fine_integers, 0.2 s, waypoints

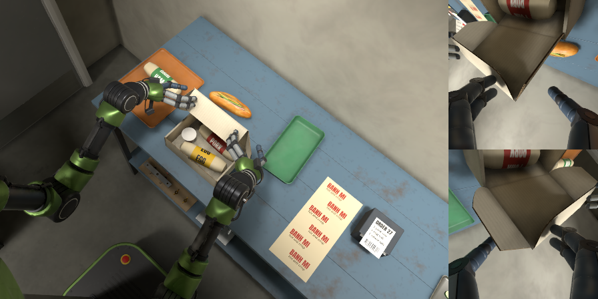R 680 -47 1066, 71 62 -35, -43 76 48, 83, tips 0 -50 146, 12 51 146, -12 50 147. L 677 210 1066, 72 -60 -35, 41 78 -48, 82, tips 0 49 146, 12 -51 146, -12 -50 147. Base. Camera 233 -238 2071, 35 21 -92, 66 -75 8
67955,-4713,106569,-1798,20114,8271,8343,0,-5013,14566,1152,5064,14650,-1151,5016,14652,67655,21018,106599,1552,20136,-8052,8235,0,4931,14578,1151,-5063,14628,-1152,-4967,14653,0,0,0

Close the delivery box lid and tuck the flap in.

68167,-4427,106868,-431,20468,8253,7325,0,-4551,14567,1152,4464,14650,-1151,4416,14652,67812,20705,106881,218,20563,-7956,7283,0,4431,14578,1152,-4463,14628,-1151,-4467,14653,-3,-6,-1
